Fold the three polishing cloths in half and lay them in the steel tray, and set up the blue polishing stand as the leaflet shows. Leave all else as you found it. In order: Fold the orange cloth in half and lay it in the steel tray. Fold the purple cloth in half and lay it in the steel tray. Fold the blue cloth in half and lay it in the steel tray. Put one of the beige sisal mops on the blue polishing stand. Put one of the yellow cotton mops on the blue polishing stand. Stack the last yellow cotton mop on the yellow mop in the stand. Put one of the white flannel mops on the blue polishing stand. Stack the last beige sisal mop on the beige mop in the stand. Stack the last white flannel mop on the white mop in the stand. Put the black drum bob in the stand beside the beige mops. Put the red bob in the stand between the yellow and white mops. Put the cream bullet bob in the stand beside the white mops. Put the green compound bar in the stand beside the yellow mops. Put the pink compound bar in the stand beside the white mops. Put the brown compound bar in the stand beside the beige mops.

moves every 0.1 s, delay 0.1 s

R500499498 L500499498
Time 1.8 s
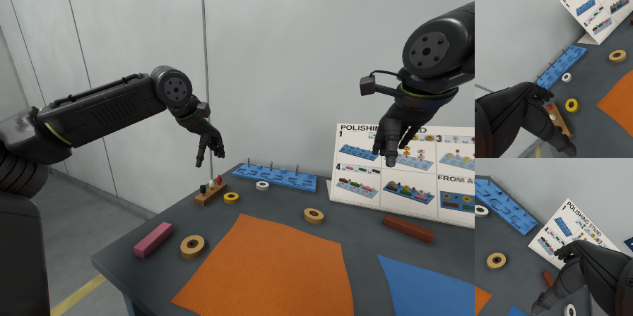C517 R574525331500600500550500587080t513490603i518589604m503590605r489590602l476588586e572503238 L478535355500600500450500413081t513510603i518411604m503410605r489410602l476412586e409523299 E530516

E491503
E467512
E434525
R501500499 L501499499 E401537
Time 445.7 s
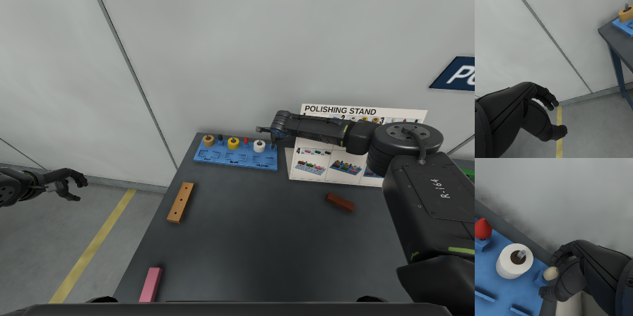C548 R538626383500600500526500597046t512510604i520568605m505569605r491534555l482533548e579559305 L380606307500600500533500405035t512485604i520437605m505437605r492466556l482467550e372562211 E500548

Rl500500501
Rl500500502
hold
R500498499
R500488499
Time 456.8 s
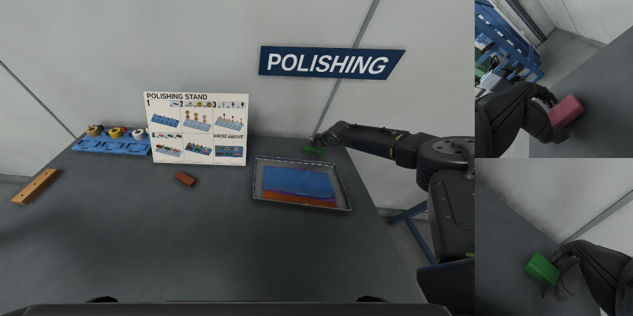C548 R589636384500600500521500598047t512509604i520569605m505570605r491534555l482533550e598559294 L295636269500600500600500505047t513490604i520430605m505431605r492466556l482467550e370562222 E500548

hold
L501499499
Rt500503500i500497500m500497500 Lt500496500i500503500m500502500
Rt500509500i500492500m500492500 Lt500490500i500509500m500508500
Rt500512500i500488500m500488500 Lt500487500i500512500m500511500
Rt500511500i500489500m500488500 Lt500489500i500511500m500511500
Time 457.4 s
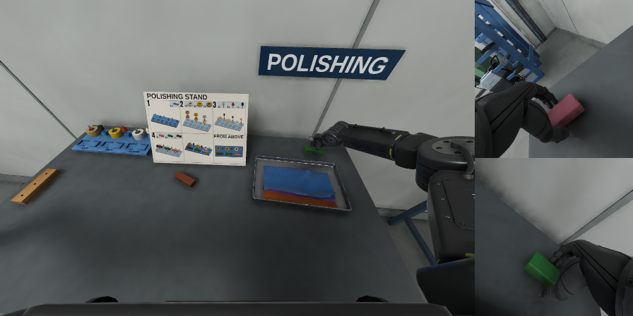C548 R588636384500600500521500598042t512512604i520566605m505567605r491534555l482533550e598559294 L295636269500600500600500505041t513487604i520433605m505433605r492466556l482467550e370561223 E500548

Rt500510500i500491500 Lt500496500i500505501m500505501
Rt501503499i500500499m500499499l501500499 Lt500497499i500499500m500499500r500500499
Rt501510497i499497499m500497498r500500498l501500498 Lt501489497i499503499m500503498r500500497l501500498
Rt502517495i499493498m500493497 Lt501482495i499506498m500506497
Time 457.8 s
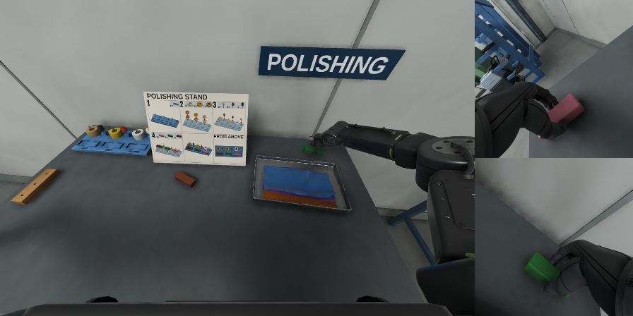C548 R589636384500600500521500598027t512519605i520559605m505559606r491534555l482533550e598559294 L295636269500600500600500505028t513481605i520441606m505440606r492466555l482467550e370561223 E500548

Rm500492497r500500498l501500498 Lt501484495i499507498
Rt501518495i499490498m500490497r500500498l501500498 Lt501482495i499511498m499510497r500500498l501500498
Rr500500498 Lr500500498
Rr500500498l500500498 Lr500500498l500500498
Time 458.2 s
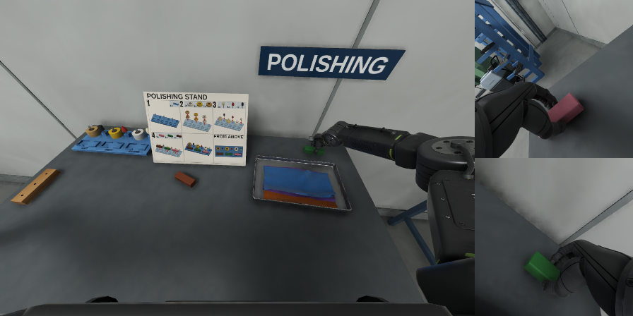C548 R588636384500600500521500598025t513521604i520559605m505559605r492534553l483533548e598559294 L295636269500600500600500505025t513478604i520440605m505440605r492466553l483467548e370561223 E500548

Rr500500498l500500498 Lr500500498l500500498
hold
Rt502518495r500500498l500500498 Lr500500498l500500498
hold
R501498498 L502497499
R501489498r500501498l500501499 L502489499r500499499l500499499
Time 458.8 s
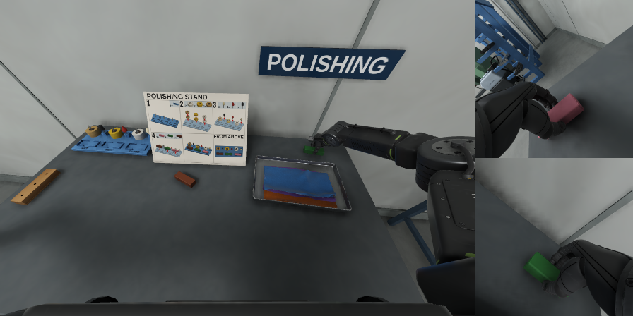C548 R589636384500600500521500598025t513521604i520558605m505558605r492534549l482533544e598559294 L295636269500600500600500505025t513479604i520441605m505441605r492466549l482467544e370561222 E500548

R501478498 L502478499
R500465498 L503464500
R499458495 L506455501
R495458490 L514455506500502500500r500499499l500499499
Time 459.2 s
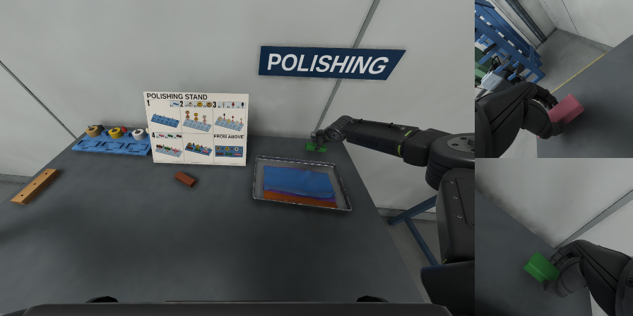C548 R588628383500600501521499598025t513520604i520558605m505558605r492534548l482534543e600556293 L296628269500600500600500505025t513479604i520441605m505441605r492465548l482466543e370561219 E500548

R492464485e512478488 L522463510500505500500
R489474482 L528475514500511500500
R489483482 L531484516500516500500e505504483
R489489480 L537490519500519500500e505505484
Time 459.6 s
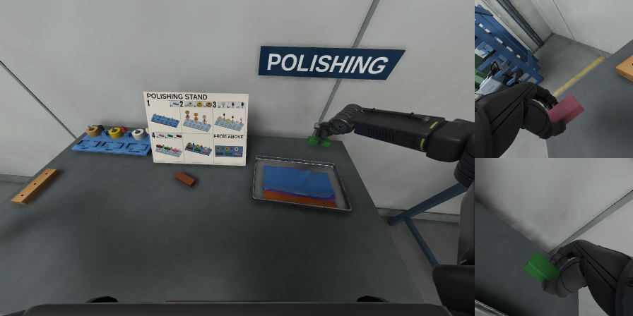C548 R585617379500600501521499598025t513520604i520558605m505558605r492534548l482534543e604549289 L303617273500600500600500497025t513479604i520441605m505441605r492465547l482465543e371560213 E500548

R487491479 L543492521500520500500
R486492476 L548492524500520500500
R485492474 L549492525500520499500
R484492473 L549492525500520499500
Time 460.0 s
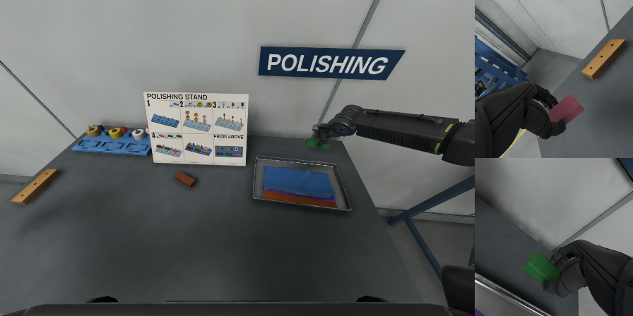C548 R581614372500600501521499598025t513520604i520558605m505558605r492534548l482534543e608546285 L317614281499600500597501475025t513479604i520441605m505441605r492465547l482465543e373562207 E500548

R483492473499499500500 L549492525500520499500
R483493472 L550492525500520499500e500500500
R482493472 L550493525500520499500e500502500
R482494472 L550494524500520499500e499502503
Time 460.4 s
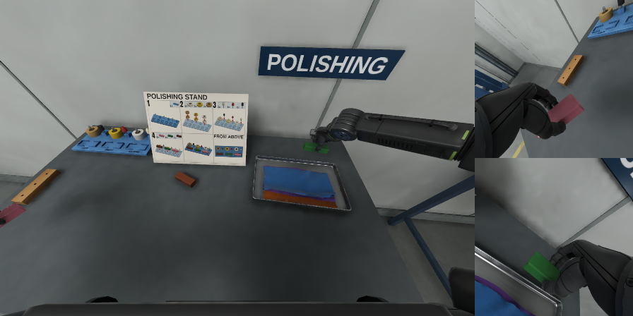C548 R575612363501600500521499598025t513520604i520558605m505558605r492534548l482534543e611545280 L333611290499600500588501453025t513479604i520441605m505441605r492465547l482465543e374561205 E500548

R481495472500499501500 L550495523500520499500e498500506
R482496472 L551496522500520499500e498500506
R481497473 L552497521500520499500
R481498473499499500500 L552498521501521499500
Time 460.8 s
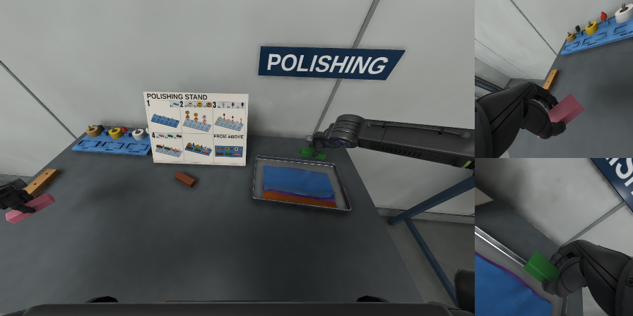C548 R568610353500600501520499598025t513520604i520558605m505558605r492534548l482534543e614545277 L350610298499600500575500434025t513479604i520441605m505441605r492465547l482465543e373561206 E500548

R480499473 L552500520500521499500
R479499472 L552500520500521499500
R479500472500499500500 L553500519500520499500
R479500472e499498501 L553500519500520499500e494499520
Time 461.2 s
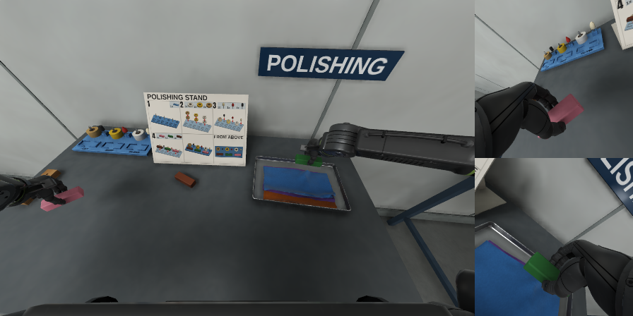C548 R561610344500600500519500598025t513520604i520558605m505558605r492534548l482534543e615545276 L367610306499600500556500417025t513479604i520441605m505441605r492465547l482465543e372560210 E500548

R479500472500499501500e499497501 L553500519500520499500
R479499472499499501500e496497504 L552499519500521499500
R478499472499498500500e497497505 L551499519501521500500
R480499474e495498507 L547499517501519500500
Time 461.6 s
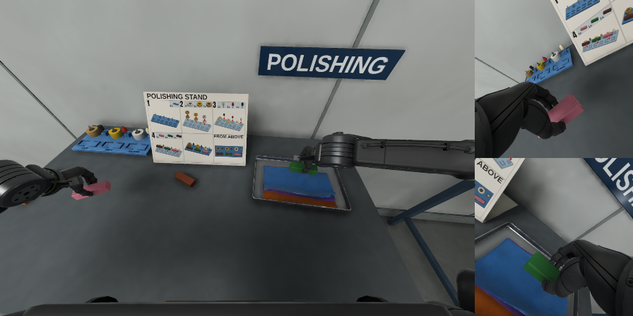C548 R554610335500600500518500598025t513520604i520558605m505558605r492534548l482534543e614544276 L385610313500600500535500406025t513479604i520441605m505441605r492465547l482465543e370559218 E500548

R483499477e495499507 L542499515500517499500
R486499481e497499506 L534499512500513499500
R490499485e496498505 L526499509500510499500
R494499490 L516499505
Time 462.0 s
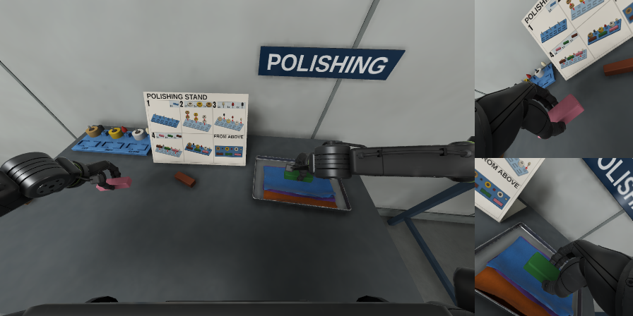C548 R548610327500600500517500599025t513520604i520558605m505558605r492534548l482534543e613543278 L399610318500600500517500401025t513479604i520441605m505441605r492465547l482465543e369558227 E500548

L508499501500503500500
hold
hold
hold
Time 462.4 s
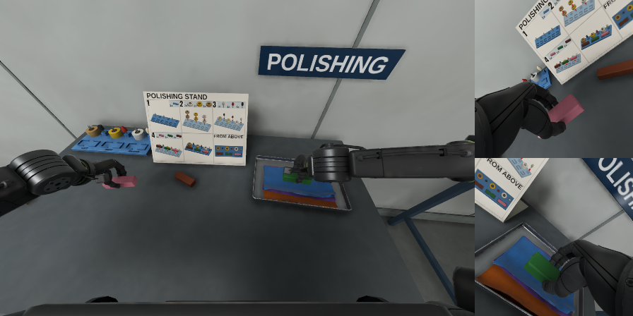C548 R547609325500600500517500599025t513520604i520558605m505558605r492534548l482534543e612543279 L402610319500600500513500401025t513479604i520441605m505441605r492465547l482465543e369557230 E500548

hold
hold
R500500499
hold
R500500499
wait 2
B500502500
B501506501
B503513502
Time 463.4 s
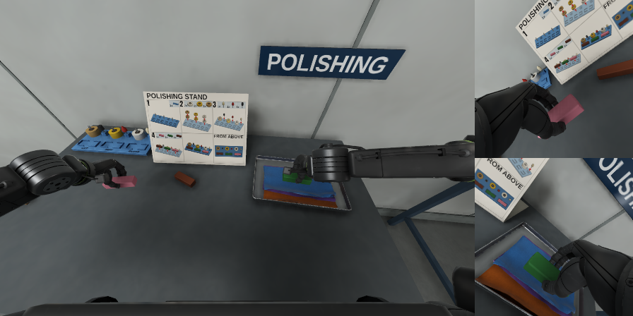C548 R546610325500600500517500599025t513520604i520558605m505558605r492534548l482534543e611543279 L401610319500600500513500401025t513479604i520441605m505441605r492465547l482465543e368557230 E500548

B505520503
R497499500 B506527504
B507534504
B509540505
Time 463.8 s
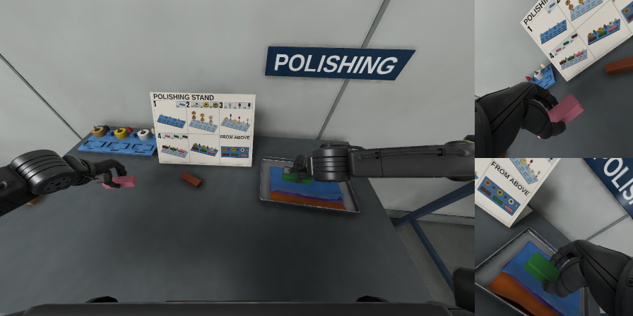C548 R546610326500600500517500599025t513520604i520558605m505558605r492534548l482534543e611543279 L401610319500600500513500401025t513479604i520441605m505441605r492465547l482465543e368557230 E500548

B510545506
B511550507
B511555508
Rt500518495r500501499l500501499 B512559508
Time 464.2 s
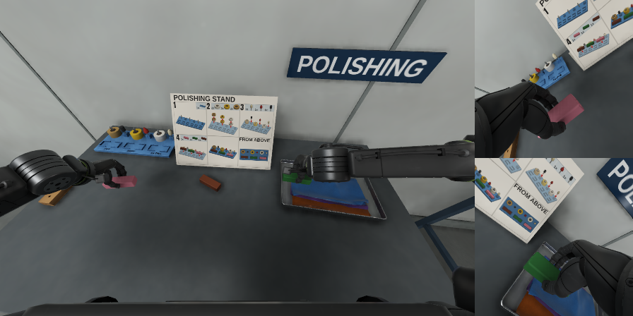C548 R546610326500600500517500599025t513520604i520558605m505558605r492534548l482534543e611543279 L401610319500600500513500401025t513479604i520441605m505441605r492465547l482465543e368557230 E500548

Li499511497m500508498r499499499 B513563509
B514565509
B515567509
B515569509
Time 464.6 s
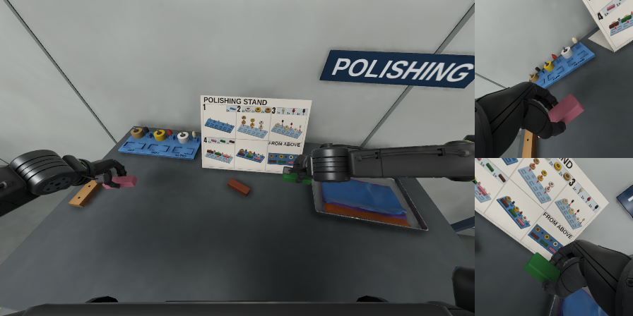C548 R546610326500600500517500599025t512520604i520558605m505558605r492535547l482535542e611543279 L401610319500600500513500401025t512479604i520442605m505441605r491464547l482465543e368557230 E500548

B515569510
B514569510
B514568509
Rt503518495r500501500 B514566509
